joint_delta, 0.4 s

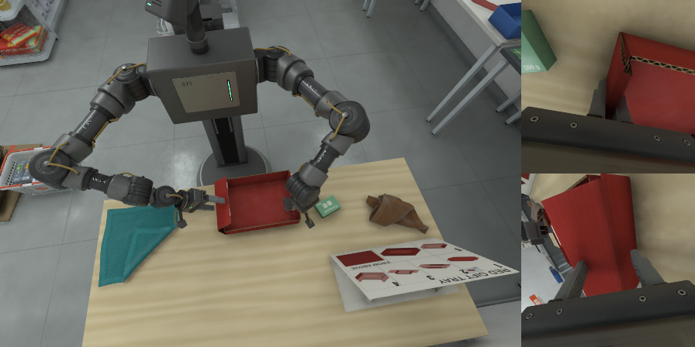R joints 91 36 -111 114 -25 5 -15, 472 -42 92, 0 75 -67, 0 -67 -75, 68. L joints 102 27 -126 91 -67 23 -29, 503 268 32, -26 0 -97, 0 -100 0, 9. Torso joints 681. Base. Camera 826 97 995, -45 5 -89, 16 99 -2

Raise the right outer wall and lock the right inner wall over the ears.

R499493501497497497504499 L499501500498501503499495 B500500500
